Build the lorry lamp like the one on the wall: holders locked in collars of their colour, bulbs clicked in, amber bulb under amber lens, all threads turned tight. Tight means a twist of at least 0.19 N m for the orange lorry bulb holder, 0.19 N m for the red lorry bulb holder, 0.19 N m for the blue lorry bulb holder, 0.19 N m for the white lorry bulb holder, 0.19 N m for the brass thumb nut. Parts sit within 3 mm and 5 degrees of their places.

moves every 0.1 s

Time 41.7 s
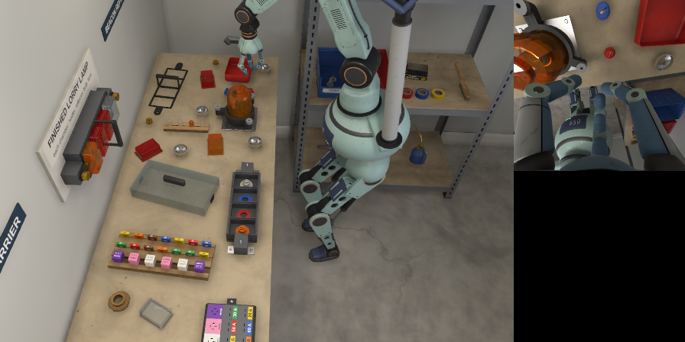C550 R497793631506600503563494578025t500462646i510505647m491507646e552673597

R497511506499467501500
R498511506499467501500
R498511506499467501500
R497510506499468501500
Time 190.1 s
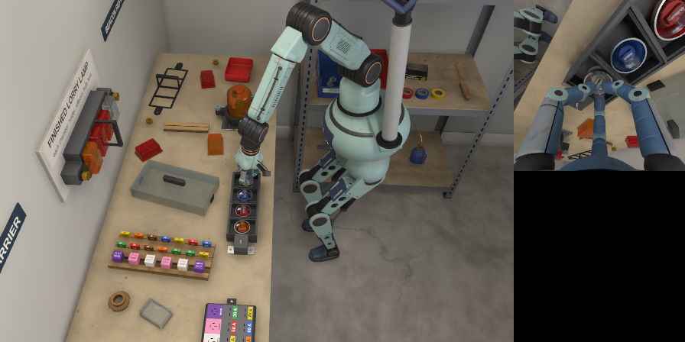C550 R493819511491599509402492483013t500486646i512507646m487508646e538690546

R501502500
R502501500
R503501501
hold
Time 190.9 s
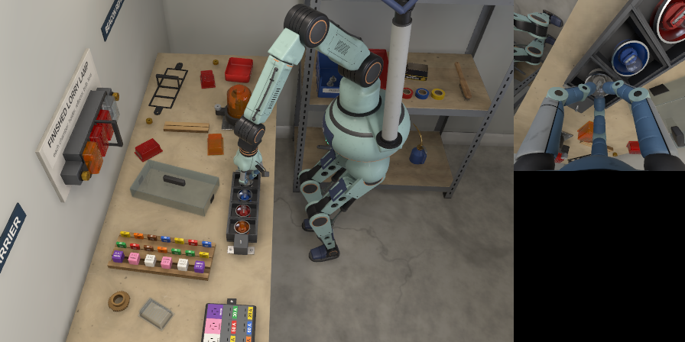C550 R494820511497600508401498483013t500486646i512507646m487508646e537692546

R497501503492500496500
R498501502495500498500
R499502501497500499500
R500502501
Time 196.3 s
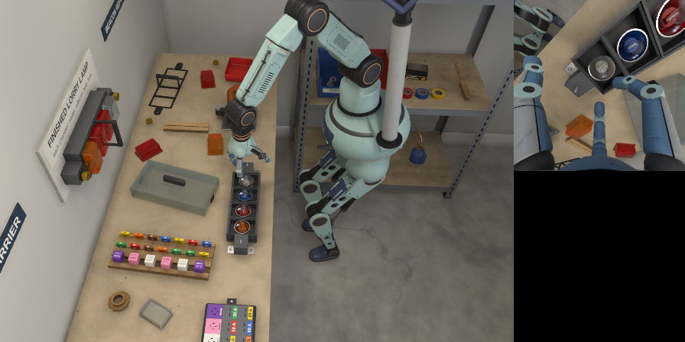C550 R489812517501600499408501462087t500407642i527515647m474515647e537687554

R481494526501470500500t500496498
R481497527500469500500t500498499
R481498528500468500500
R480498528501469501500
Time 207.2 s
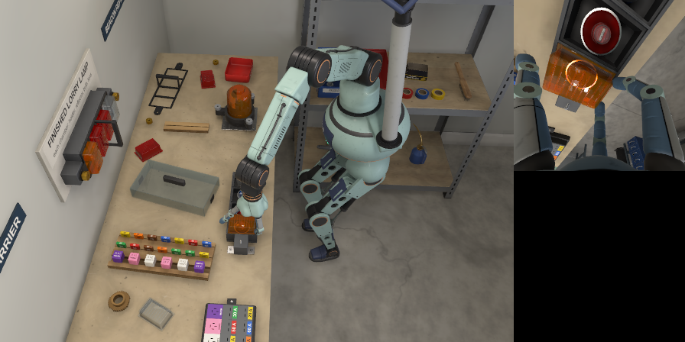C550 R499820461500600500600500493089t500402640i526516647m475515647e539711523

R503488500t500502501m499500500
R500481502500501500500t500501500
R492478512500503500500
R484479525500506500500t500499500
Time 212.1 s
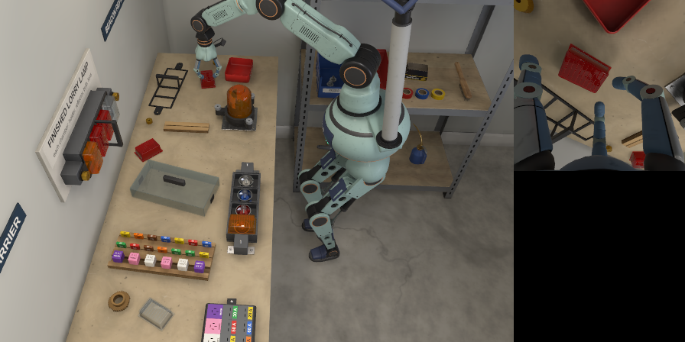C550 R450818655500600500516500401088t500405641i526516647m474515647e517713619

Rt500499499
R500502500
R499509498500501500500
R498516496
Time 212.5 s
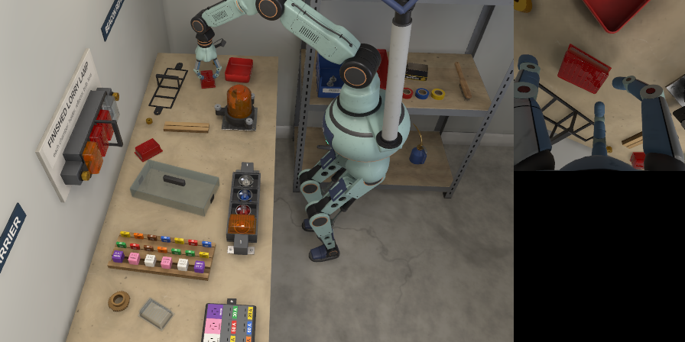C550 R450819655500600500515500401088t500404640i526516647m474515647e516714619

R498520497
R498521498499500500500
R499518499
R500512499
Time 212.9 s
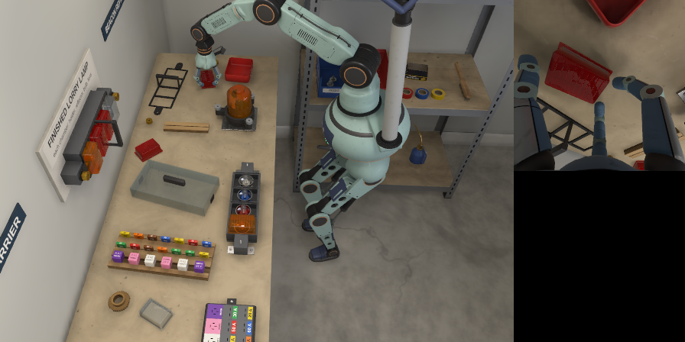C550 R449828654500600500515500401088t500404640i526516647m474515647e514719620

R500507499
hold
hold
hold
Rt500507503i497498501m503498501
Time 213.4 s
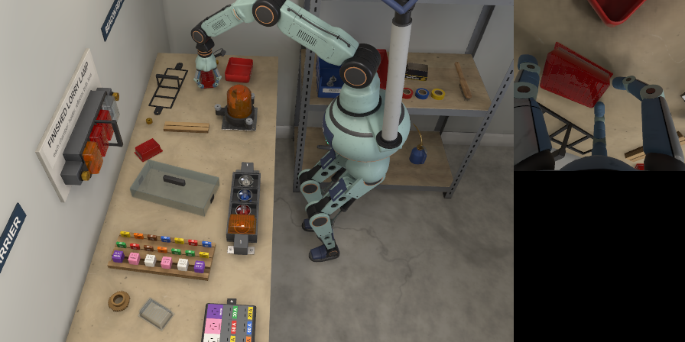C550 R449830653500600500515500401088t500404640i526515647m474515647e513720620

hold
Rt500507503i496498501m503498501
Rt500508503i495497500m504497500
Rt500508503i495497500m505497500
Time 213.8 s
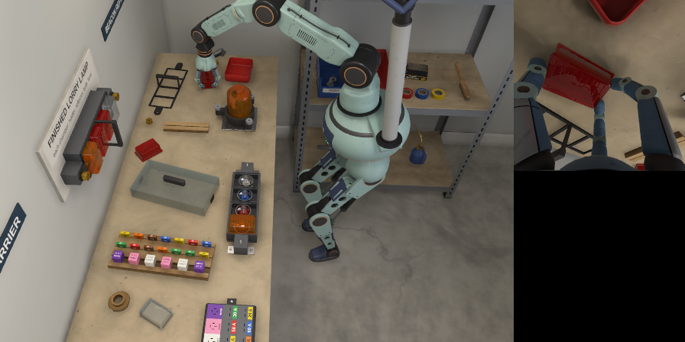C550 R449830653500600500515500401076t500414644i522513648m478513648e513719620

Rt500507502i494496499m505497500
Rt500508502i494495498m505496499
Rt500508502m505495498
Rt500511503i496495499
Rt500514504i497495499m504495499
Rt500516505m503495499
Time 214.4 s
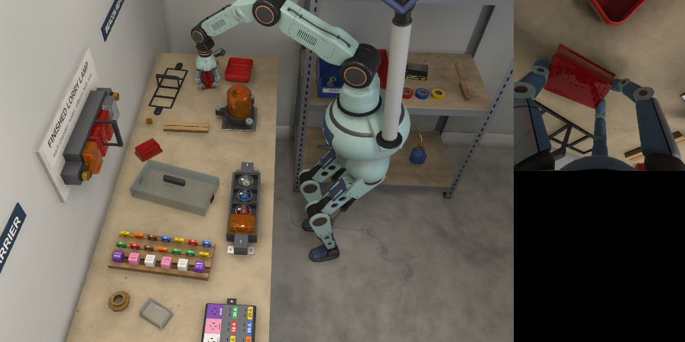C550 R449830654500600500515500401071t500418645i520514649m479514649e513719620

Rt500516504
R500500500
R499494497
R497488491500499500500
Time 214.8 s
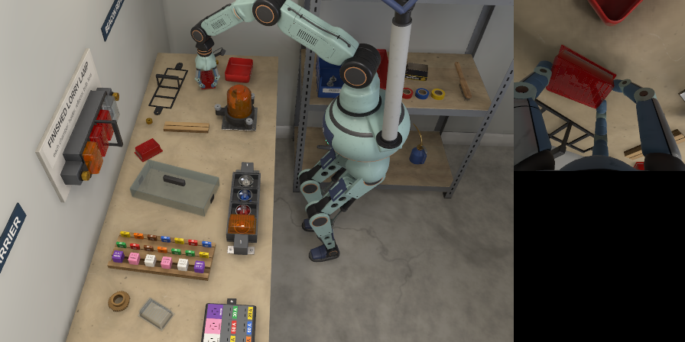C550 R449829653500600499515499401071t500422645i520516649m479516649e514719619

R492485476500495500500
R488486461500490500500
R486488452500488500500
R487489450500488500500
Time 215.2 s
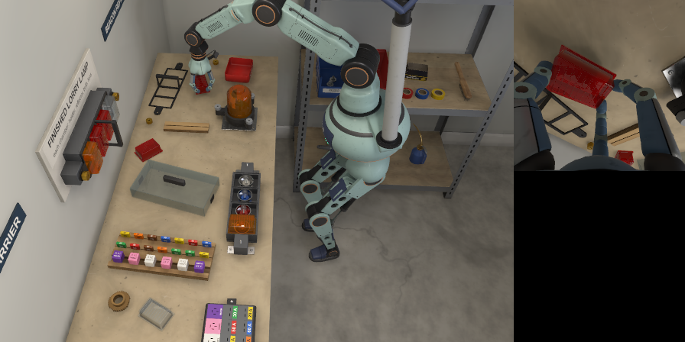C550 R444822636500600500529500404071t500422646i520516649m479516649e513714611

R489490448500487500500
R490491447500487500500
R492491446500487500500
R495491446500487500500
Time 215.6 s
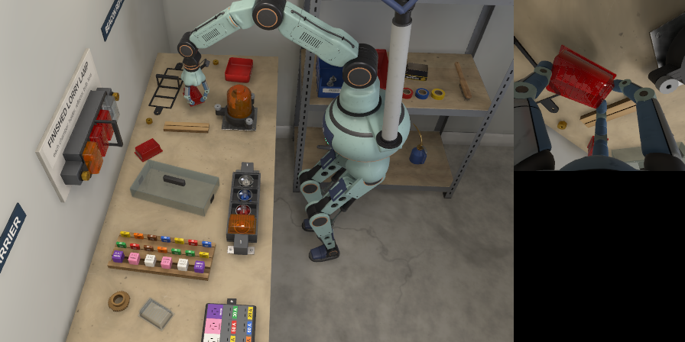C550 R440818613500600500547500412071t500422646i520516649m479516649e512710599

R497491448500488500500
R498492447499488500500
R500493446499487500500
R502492445500487500500
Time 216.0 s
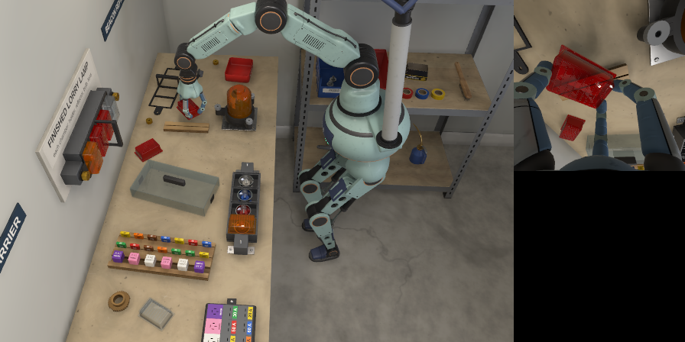C550 R439815589500600500563500422071t500422646i520516649m479516649e513706588

R505493447500487500500
R507493447499488500500
R508493448499488500500
R510494448500487499500
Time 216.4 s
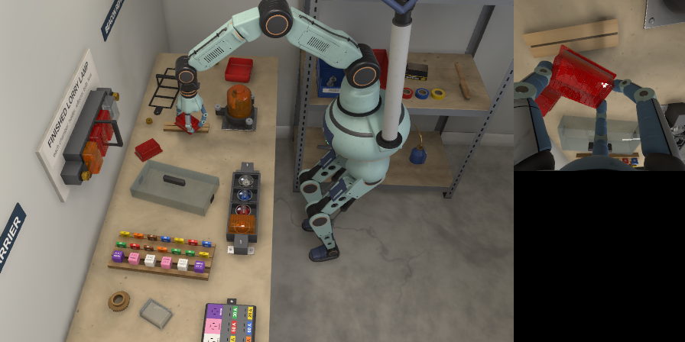C550 R442812566500600500576500436071t500422646i520516649m479516649e516703577

R513494448500487499500
R515494448500488500500
R517494449499488500500
R519494450499487500500
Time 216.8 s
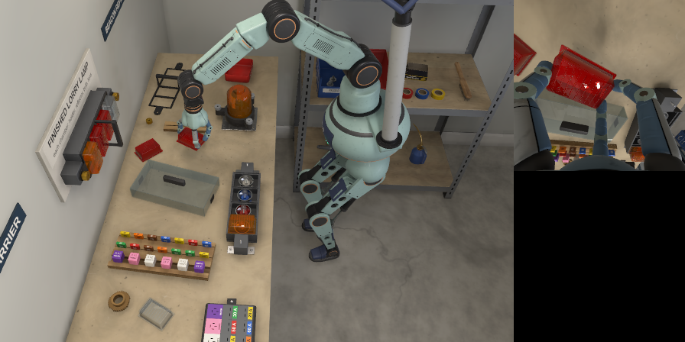C550 R449809544500600500587500451071t500422646i520516649m479516649e519701567

R520494451500487500500
R522495452500488500500
R525496452499488500500
R527495453499487500500
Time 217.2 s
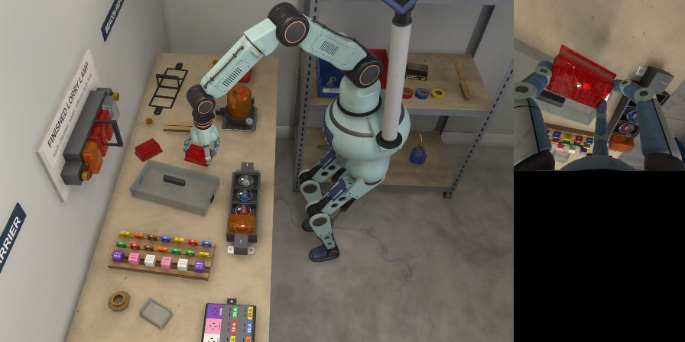C550 R458807525500600500594500467071t500422646i520516649m479516649e524698557

R528495454500487500500
R530496455500488499500
R532497457500488499500
R533497458499488500500
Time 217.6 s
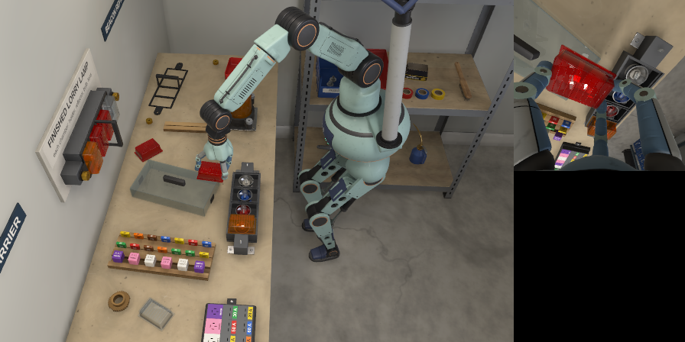C550 R473805503500600500599500487071t500422646i520516649m479516649e530696549

R535498459499491500500
R538499460500495500500
R539500462
R539503465
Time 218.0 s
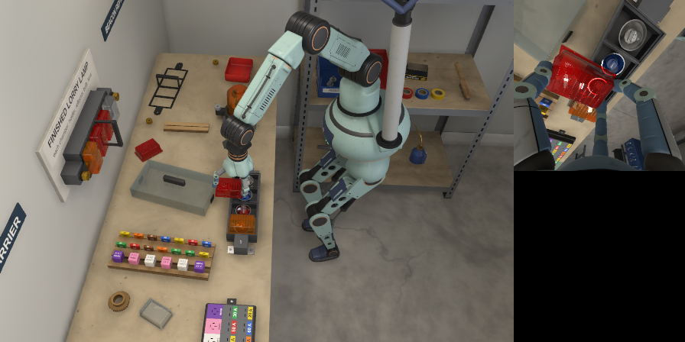C550 R489805486499600500600501494071t500422646i520516649m479516649e538694541

R535510470499500499500
R529517477
R516520487
R506518496
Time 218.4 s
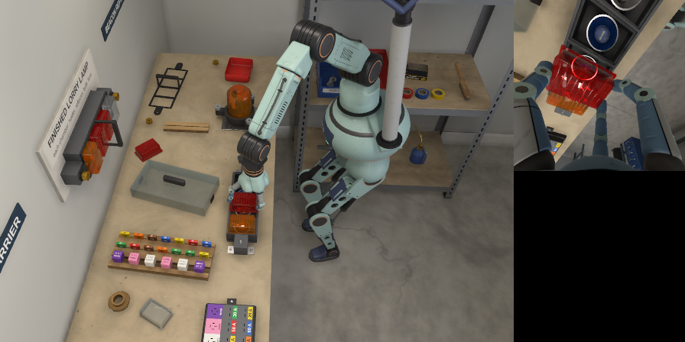C550 R499812478500600500600500494071t500422646i520516649m479516649e541696534

R500510500
hold
hold
hold
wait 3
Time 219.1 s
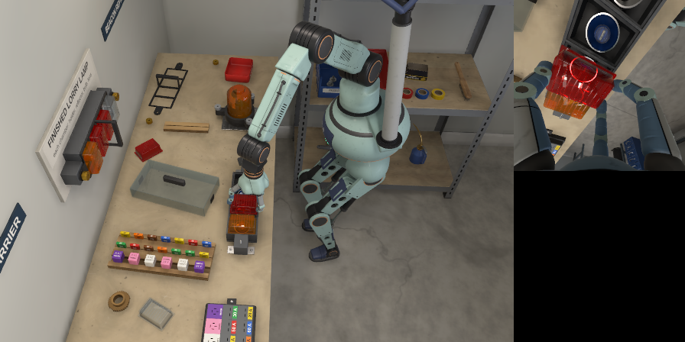C550 R499814478500600500600500494071t500422646i520516649m479516649e540698534

R499505501496500497500
R497510502493500495500
R497510502495500496500
R499507501
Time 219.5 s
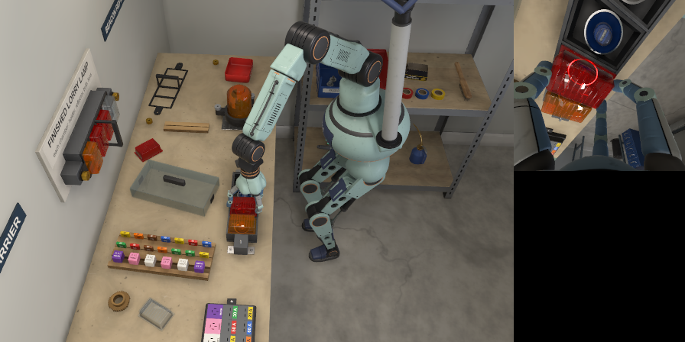C550 R499817479505600493600494494071t500422646i520516649m479516649e538699535

R499504501499500500500
R498502503
R498501502502500501500
R499503499504500503500
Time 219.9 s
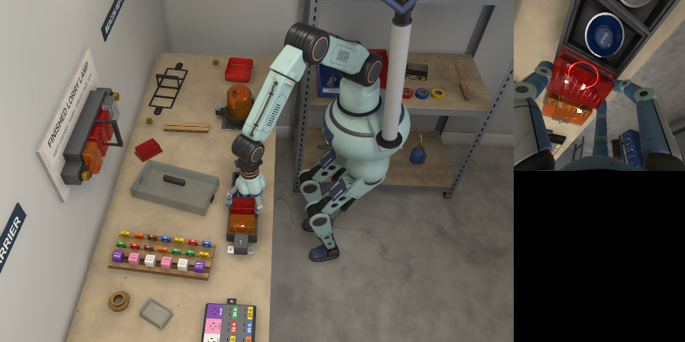C550 R498818479505600494600495494071t500422646i520517649m479517649e537699535

R501503498505500503500
R501503498504501503500
R501503499503501502500
R501503499502500501500
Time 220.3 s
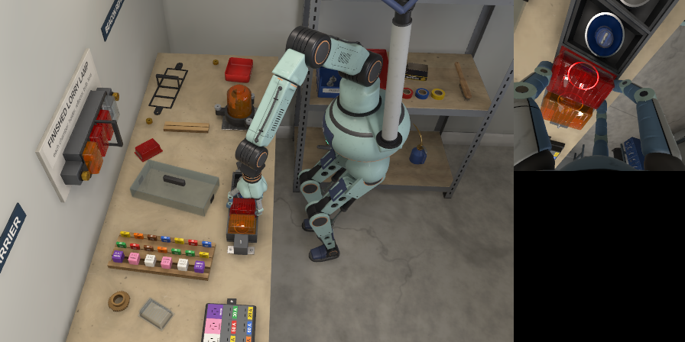C550 R498819479501600500600499494071t500422646i520517649m479517649e538701532

hold
hold
Rt500504503i502501500m498501500
Rt500499501i504502500m496502500
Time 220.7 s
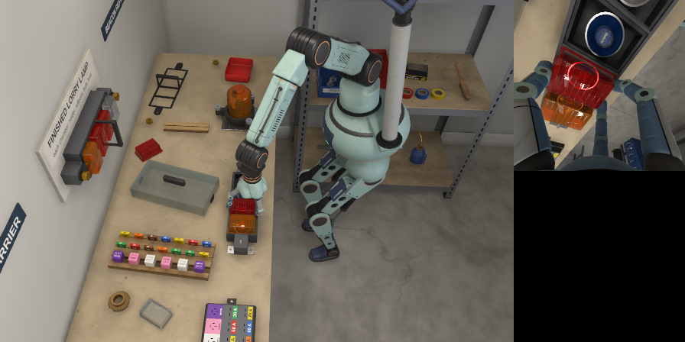C550 R498820479501600500600499494073t500421646i521518649m479518649e538701532

Ri505502500m495502500
Rt500497500i505500500m495500500
Rt500496499i504499500m496498500
Rt500495498i500498500m499497500
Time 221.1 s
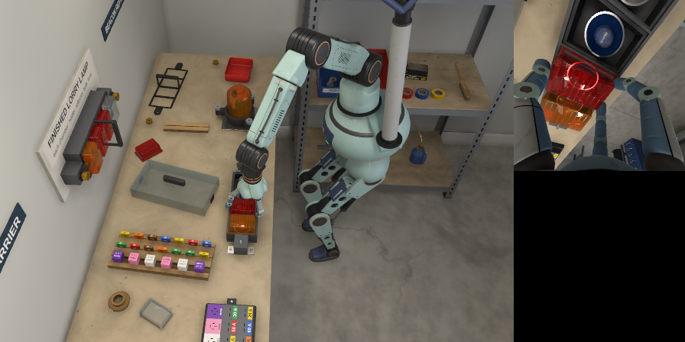C550 R499820479501600500600499494082t500417645i526518649m474518649e538701532

Rt500492497i497499500m502497500
Rt500494498m504499500
Rm507500500
Rt500496498m507501499
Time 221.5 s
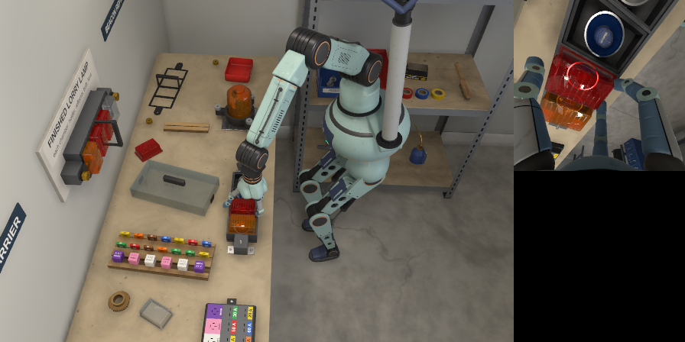C550 R499820479501600500600499494082t500410643i523518649m478518649e538701532

Rt500496498i499500500m507500499
Rt500496498m500499500
Rt500497499m497499500
R502499500t500497499m496500501
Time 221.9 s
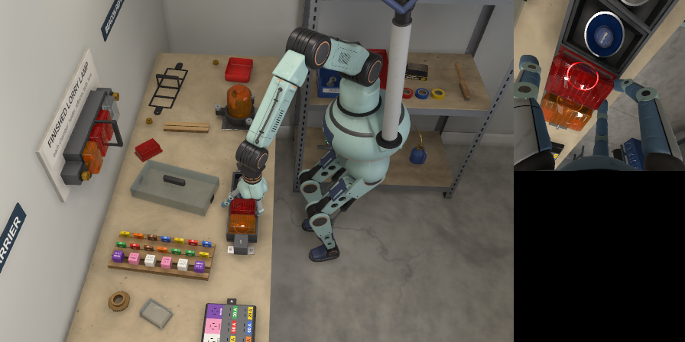C550 R499820479501600500600499494084t500404640i522518649m480518649e538701532

R503497500t500496498m494500501
R502489500t500498499i501499500m496499500
R501481500t500501500i503498499m496499499
R500476500t500502501i505499499m496499499
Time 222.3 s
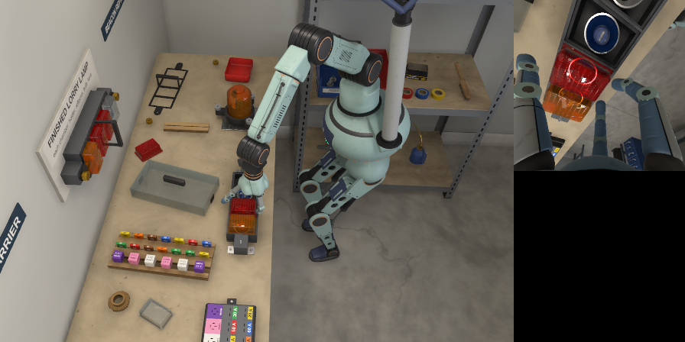C550 R499814479501600500600499494088t500403640i523516649m475517649e540698533

R500477500t500503501m497499499
R500486500t500500501i502499499m499499499
R500495500i500499499m500499499
Ri500499499m501499499
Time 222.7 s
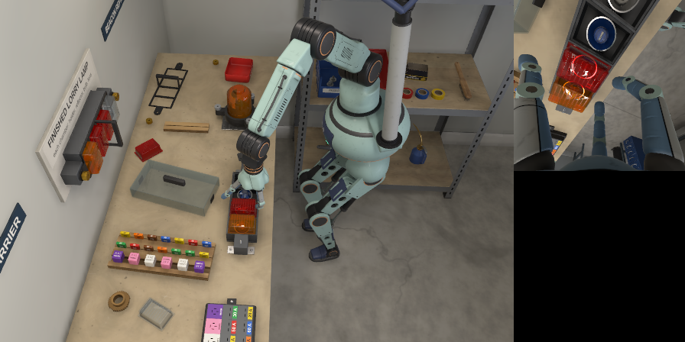C550 R499809479501600500600499494089t500403640i526515648m474515648e541695535

hold
Ri500500499m500500499
B500502500
B501505500
B502508500
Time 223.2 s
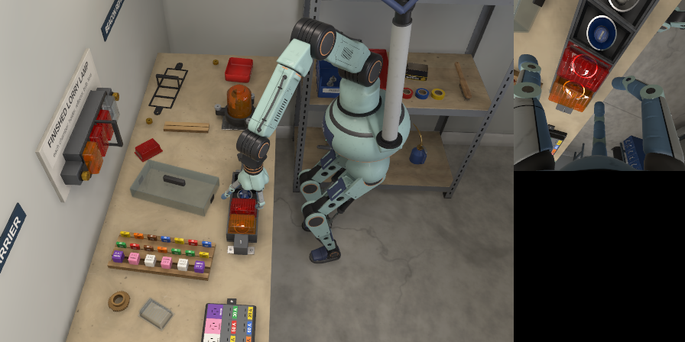C550 R499809478501600500600499494088t500404640i526515646m474515647e541695534

B502511500
B502515500
B503518500
B504521500
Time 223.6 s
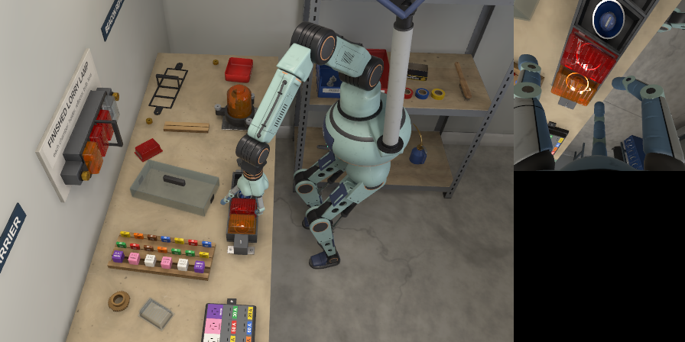C550 R499809472501600500600499494088t500404640i526515646m474515647e541695528

B505524500
B505527500
B505529500
B505531500
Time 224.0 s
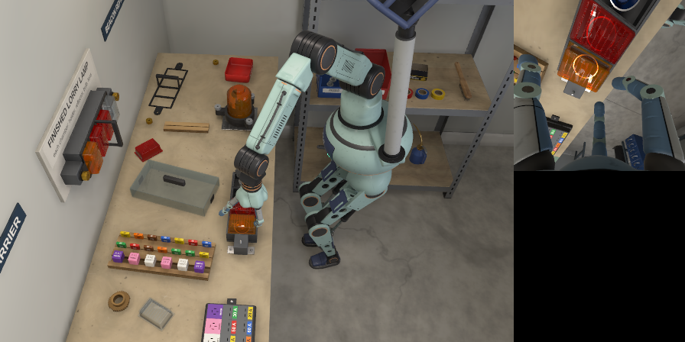C550 R498809460501600500600499494088t500404640i526515646m474515647e540695516

B506533500
B506535500
B507536500
B507537500
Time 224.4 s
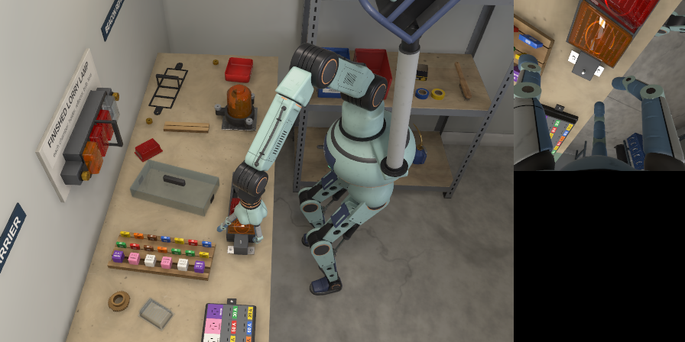C550 R497809445501600500600499494088t500404640i526515646m474515647e539695501

B507538500
B507539500
B507539500
B507539500
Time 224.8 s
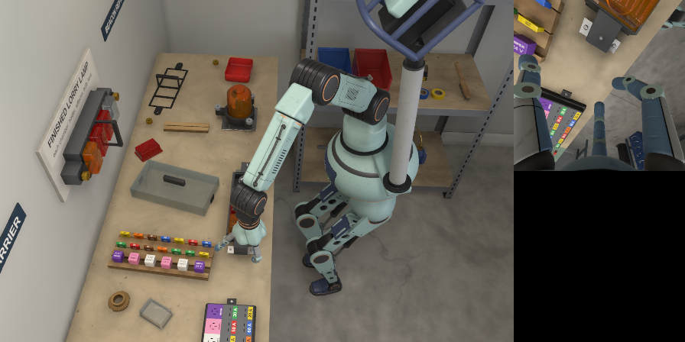C550 R496809428501600500600499494088t500404640i526515646m474515647e538695484

B507539500
B507538500
B507537500
B506536501
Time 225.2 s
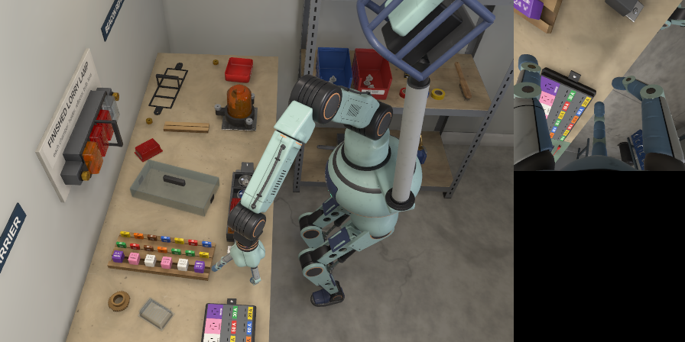C550 R495809411501600500600499494088t500404640i526515646m474515647e537695467

B506535501
B506533500
B506531500
B505528500
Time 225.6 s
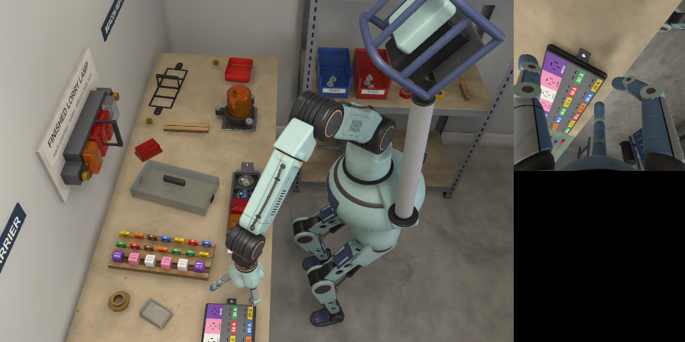C550 R495809396501600500600499494088t500404640i526515646m474515647e536695452

B504526500
B504523500
B504521500
B504518500
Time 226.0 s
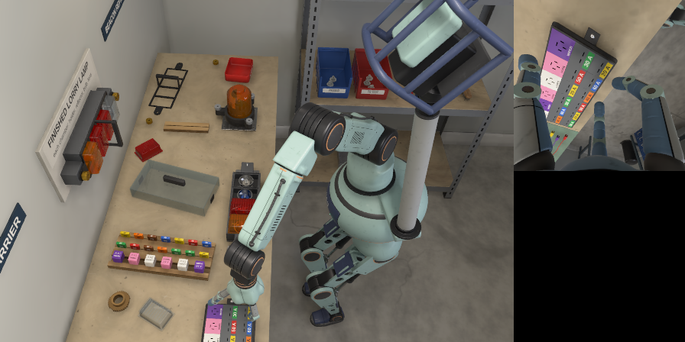C550 R494809385501600500600499494088t500404640i526515646m474515647e536695442

B503514500
B502511500
B501508500
B500505500
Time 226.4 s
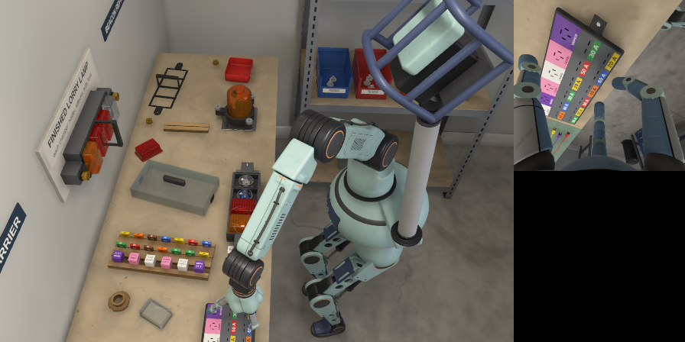C550 R494809381501600500600499494088t500404640i526515646m474515647e535695437

hold
hold
hold
hold
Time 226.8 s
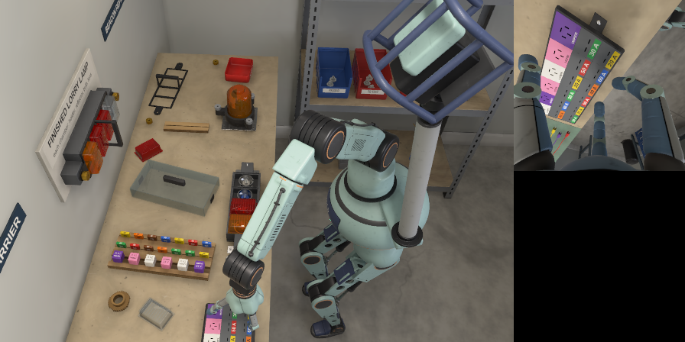C550 R494809380501600500600499494088t500404640i526515646m474515647e536695436

hold
R492495501500502500500
R481490503499505500500
R467492505498509500500
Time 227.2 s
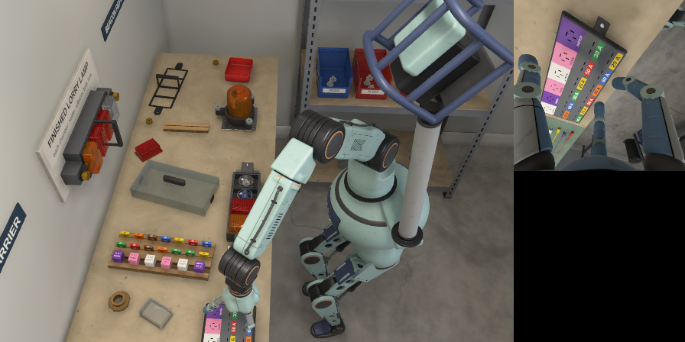C550 R490807380501600500600499490088t500404640i526515646m474515647e534696437

R457497507498512501500
R452501507499513501500
R451503507498514501500
R451506507498514501500
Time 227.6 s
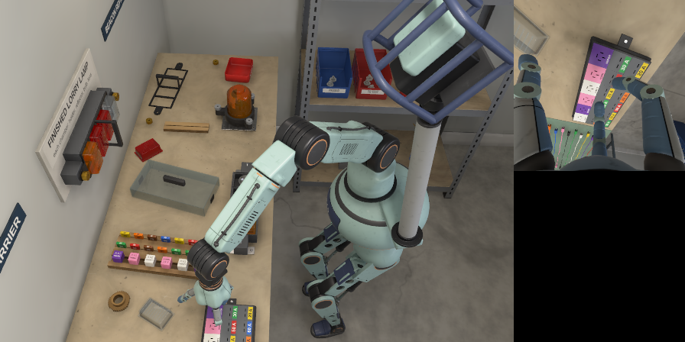C550 R470807383500600497596499472088t500404640i526515646m474515647e526703438

R451507508498514501500
R451509507498514502500
R453511506498513502500
R455514506499509501500
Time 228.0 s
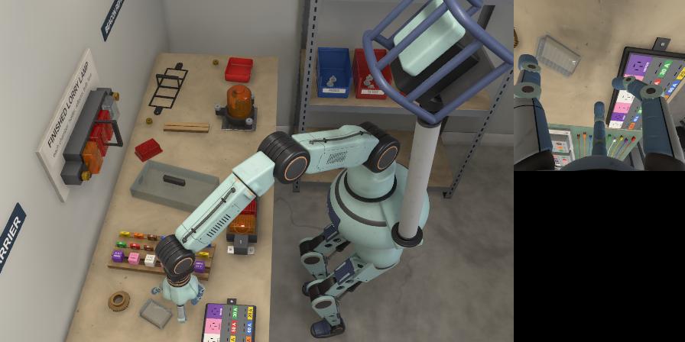C550 R449810386498600495588499453088t500404640i526515646m474515647e515718439

R459516505499505501500
R473518503
R487517500500501501500
R496510499
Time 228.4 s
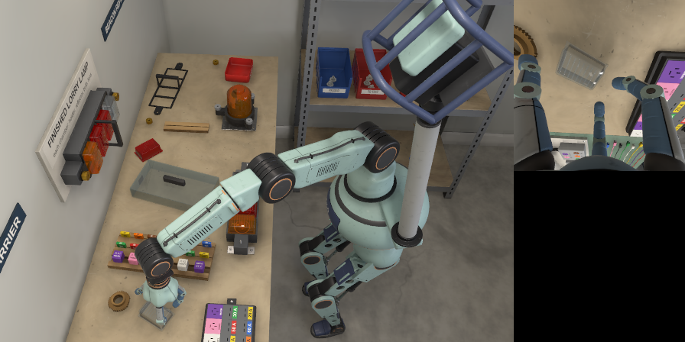C550 R437818387497600494586499448088t500404640i526515646m474515647e509735438

hold
hold
hold
hold
